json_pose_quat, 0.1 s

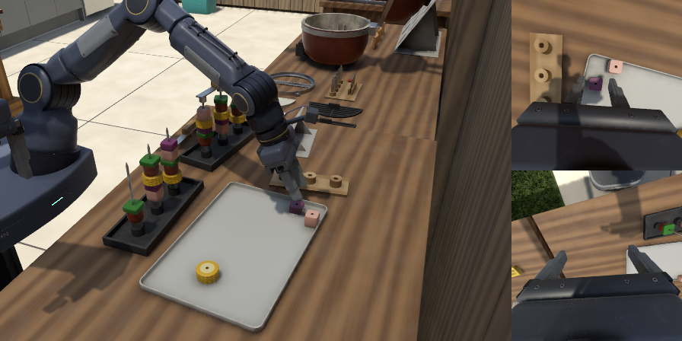R 421 -200 252, 0 0 -100, 0 100 0, 110. L 692 265 64, 41 10 -91, 23 -97 0, 42. Base. Camera 1011 -494 627, -41 74 -54, 88 48 0
{"right": {"position": [0.421, -0.200, 0.252], "rotation": [0.001, 0.000, -1.000, 0.000], "gripper": 0.110}, "left": {"position": [0.692, 0.265, 0.064], "rotation": [0.025, -0.970, -0.114, -0.214], "gripper": 0.042}, "base": [0.000, 0.000, 0.000]}

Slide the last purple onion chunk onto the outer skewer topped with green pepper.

{"right": {"position": [0.422, -0.200, 0.252], "rotation": [0.000, 0.000, -1.000, 0.000]}, "left": {"position": [0.693, 0.265, 0.039], "rotation": [0.022, -0.971, -0.100, -0.215]}}
